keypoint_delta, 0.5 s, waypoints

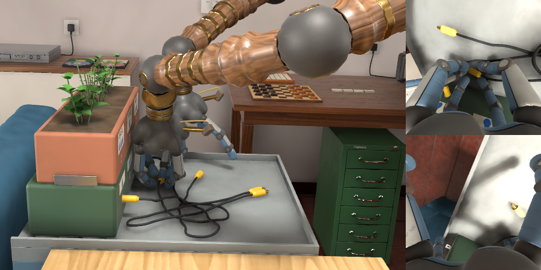R -34 478 1379, 6 98 19, -33 20 -92, 195, tips 0 -136 159, 137 0 162, 0 138 161, -139 0 162. L -83 484 1218, 1 94 33, 68 24 -69, 34, tips 0 27 179, 27 0 179, 0 -27 179, -27 0 179. Camera 510, 1 30 96, 100 -3 0

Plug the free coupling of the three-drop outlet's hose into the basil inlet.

R500502498501496503502502504t500500500i501500499m500500500r500500500 L500501500489496511512504488t500491500i492500500m500509500r508500500
